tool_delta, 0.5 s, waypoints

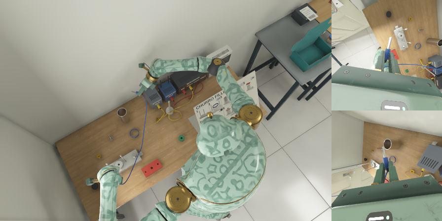R -210 1347 664, -56 76 -33, 33 57 75, 12. L -299 1237 168, -16 99 7, 11 -5 99, 12. Base. Camera 1624, -5 92 38, 100 5 0

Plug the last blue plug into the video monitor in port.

R500500500500500500488 L500500500500500500488 B500500500
